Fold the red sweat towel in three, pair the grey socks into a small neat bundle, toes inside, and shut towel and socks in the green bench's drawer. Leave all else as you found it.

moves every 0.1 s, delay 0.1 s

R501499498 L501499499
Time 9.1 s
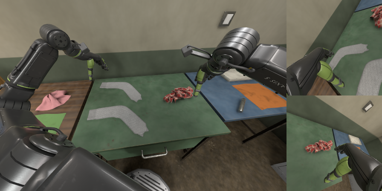C545 R557568335500600501542500591096t515488623i521606624m504606625r487607622l472604602e605540265 L434571365500600499458499409096t515512623i521394624m504394625r487393622l472396602e382564296 E525544

E490499
R500499499 L500498498 E465495
R500499499 L500498498 E435491
E414488
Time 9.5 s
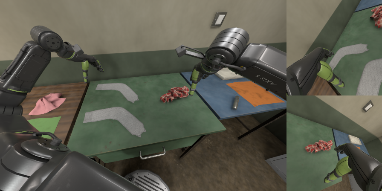C544 R549568340500600500535500593096t515488623i521606624m504606625r487607622l472604602e602541273 L425572360500600499465499406096t515512623i521394624m504394625r487393622l472396602e378564287 E521544

E413488
E434491
hold
hold
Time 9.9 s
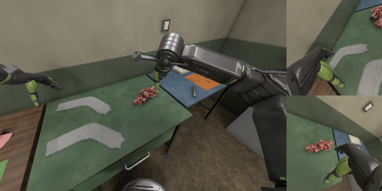C541 R510569350500600500503500600096t515488623i521606624m504606625r487607622l472604602e581542305 L386573328500600499497499400096t515512623i521394624m504394625r487393622l472396602e365565244 E502541

hold
hold
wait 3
R501496499 L501496499
R501490499e499491500 L501489499e500491500
